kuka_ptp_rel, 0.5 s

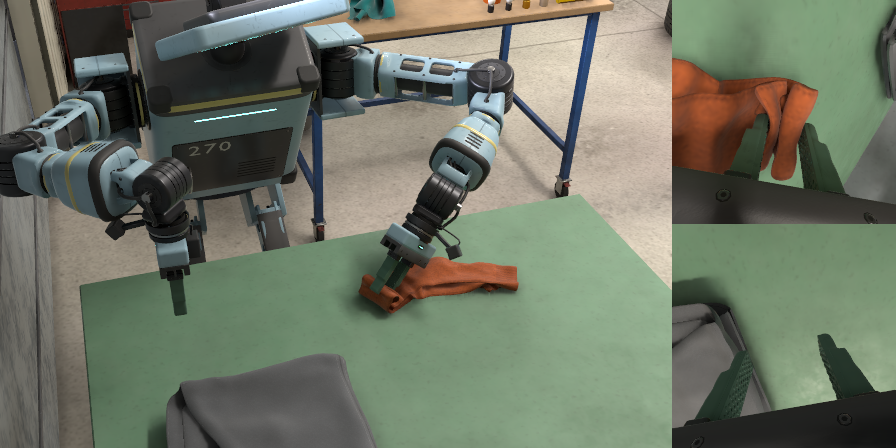R joints 133 33 -89 83 95 -95 -36, 598 -194 164, 9 -1 -100, -99 6 -9, 61. L joints 128 60 -113 109 111 -32 56, 540 192 32, 28 -64 -72, 27 -66 70, 29. Torso joints 351. Base. Camera 1702 -267 1091, -77 24 -59, 30 95 0

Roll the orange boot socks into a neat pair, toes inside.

L: PTP_REL {A1 8.48, A2 -3.85, A3 -5.79, A4 -0.20, A5 -4.74, A6 -10.55, A7 9.24}
L: GRIP(42.6)
